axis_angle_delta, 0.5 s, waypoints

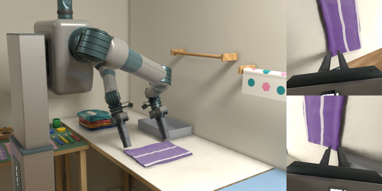R 629 41 43, 9 -41 -91, 4 91 -40, 27. L 375 39 44, 10 -41 -91, -5 -91 41, 27. Base. Camera -432 -1321 631, 54 82 -20, 83 -55 1

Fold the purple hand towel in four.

right position: -0.1 0.1 3.4; rotation: 1.00 -0.05 -0.03 5.0
left position: -0.2 0.2 3.3; rotation: 1.00 0.05 -0.04 5.6
base: 0.0 0.0 -0.1
